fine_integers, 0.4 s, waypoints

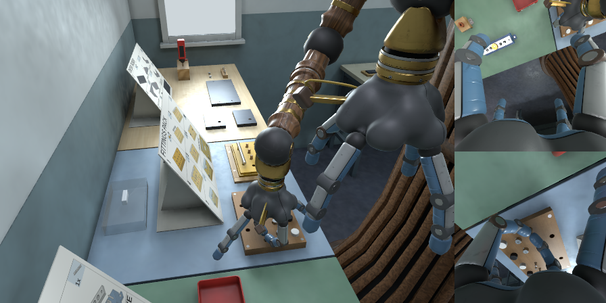R 543 22 38, 1 0 -100, 20 -98 0, 3, tips 0 -11 163, 141 0 161, 0 11 163, -142 0 161. L 491 239 362, 0 -1 -100, 26 -97 0, 195, tips 0 110 179, 110 0 179, 0 -110 179, -110 0 179. Base. Camera 785 516 672, -23 -80 -56, -96 28 -2
54252,2197,3755,31258,3118,82,256,0,-1107,16325,14138,2,16147,11,1108,16312,-14223,2,16078,49120,23943,36226,31097,4122,-56,19540,0,10975,17883,10979,0,17881,-1,-10979,17881,-10983,2,17879,0,0,0

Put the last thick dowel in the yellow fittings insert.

54198,2246,5218,31255,3119,84,0,0,-686,16067,12865,2,16999,11,608,16012,-13305,2,16738,49105,23924,36243,31102,4122,-57,19540,0,10975,17883,10979,0,17881,-1,-10979,17881,-10984,2,17879,22,-4,-1
